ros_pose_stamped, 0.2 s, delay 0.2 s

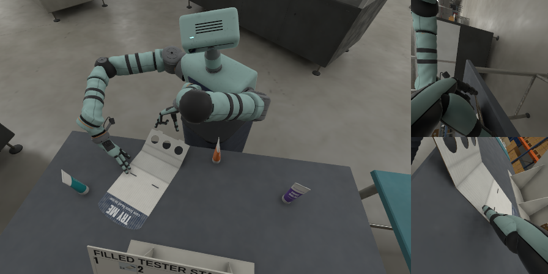R 576 -113 -1, 17 -8 -98, -1 100 -8, 25, tips 47 87 63, 22 121 82, 4 129 86. L 333 -50 54, 47 26 -84, -56 83 -6, 60, tips 12 10 103, 13 -89 104, 5 -36 62. Base. Camera 614 422 735, -44 -37 -82, -67 74 3
right_pose: {position: {x: 0.5757, y: -0.1130, z: -0.0011}, orientation: {x: -0.007, y: 0.995, z: -0.041, w: 0.087}}
right_gripper: {position: 0.0248}
right_thumb: {thumb_x: 0.0469, thumb_y: 0.0872, thumb_z: 0.0626}
right_index: {index_x: 0.0222, index_y: 0.1206, index_z: 0.0817}
right_middle: {middle_x: 0.0037, middle_y: 0.1285, middle_z: 0.0856}
left_pose: {position: {x: 0.3327, y: -0.0503, z: 0.0538}, orientation: {x: -0.290, y: 0.915, z: 0.056, w: 0.274}}
left_gripper: {position: 0.0605}
left_thumb: {thumb_x: 0.0125, thumb_y: 0.0103, thumb_z: 0.1033}
left_index: {index_x: 0.0131, index_y: -0.0892, index_z: 0.1036}
left_middle: {middle_x: 0.0053, middle_y: -0.0364, middle_z: 0.0625}
base: {forward: 0.0000, left: 0.0000, turn_left: 0.000}

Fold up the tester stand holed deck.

right_pose: {position: {x: 0.5755, y: -0.1130, z: -0.0092}, orientation: {x: -0.007, y: 0.995, z: -0.041, w: 0.089}}
right_gripper: {position: 0.0245}
right_thumb: {thumb_x: 0.0475, thumb_y: 0.0870, thumb_z: 0.0626}
right_index: {index_x: 0.0224, index_y: 0.1211, index_z: 0.0803}
left_pose: {position: {x: 0.3294, y: -0.0481, z: 0.0331}, orientation: {x: -0.264, y: 0.916, z: 0.059, w: 0.295}}
left_gripper: {position: 0.0600}
left_thumb: {thumb_x: 0.0125, thumb_y: 0.0103, thumb_z: 0.1035}
left_index: {index_x: 0.0132, index_y: -0.0893, index_z: 0.1036}
left_middle: {middle_x: 0.0053, middle_y: -0.0364, middle_z: 0.0626}
base: {forward: 0.0001, left: -0.0001, turn_left: 0.000}
